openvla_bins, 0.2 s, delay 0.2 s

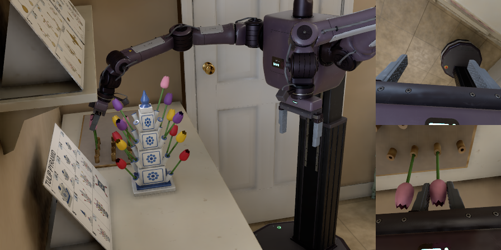R -381 3 1824, -39 87 30, 14 38 -91, 30. L 317 29 1296, 5 92 40, -60 -29 75, 110. Base. Camera 852, -5 -92 -40

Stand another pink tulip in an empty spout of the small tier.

128 110 118 128 128 128 61 128 128 128 128 128 128 255 128 128 128
